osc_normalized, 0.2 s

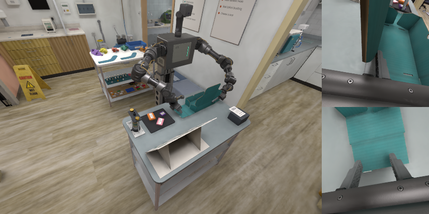R 496 -274 869, -1 53 -85, 100 2 0, 58. L 571 77 880, 2 -91 -41, -100 -3 3, 2. Base. Camera 1120 -905 1659, -61 43 -66, 54 84 4

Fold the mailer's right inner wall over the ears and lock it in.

[0.039, -0.112, -0.027, 0.000, 0.000, 0.000, -0.05, 0.000, 0.000, 0.000, 0.000, 0.000, 0.000, 1.00, 0.000, 0.000, 0.000]
